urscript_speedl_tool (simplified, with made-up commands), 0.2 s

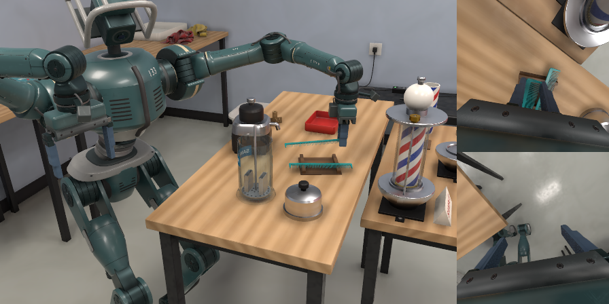R -319 415 848, 0 100 0, -72 0 -69, 110. L 315 566 1234, -3 100 -1, -8 -1 -100, 28. Base. Camera 644, -2 43 90, 100 4 0

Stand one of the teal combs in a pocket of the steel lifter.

right: speedl(in_tool([0.000, 0.000, 0.000, 0.00, 0.00, 0.00]), a=5)
right: rq_move(0)
left: speedl(in_tool([-0.112, 0.100, -0.211, -0.13, 0.75, 0.11]), a=5)
left: rq_move(254)
set_base([0.000, 0.000, 0.00])
